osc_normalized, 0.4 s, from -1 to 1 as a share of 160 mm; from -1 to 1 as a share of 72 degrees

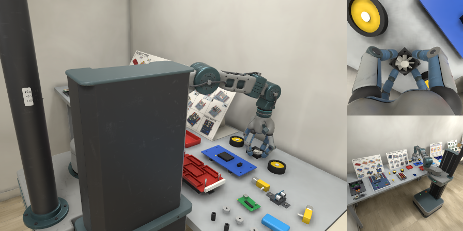R -30 -654 21, 0 0 -100, 100 -6 0, 59, tips 0 -39 158, 37 0 158, 0 39 158, -40 0 157. Base. Camera -559 222 558, 72 -57 -39, -60 -80 5

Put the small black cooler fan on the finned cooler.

[0.000, -0.001, 0.032, 0.000, 0.000, 0.000, 0.52, 0.000, 0.114, -0.047, -0.153, 0.000, -0.076, 0.000, -0.167, -0.082, 0.169, 0.000, -0.074, 0.000, 0.000, 0.000]
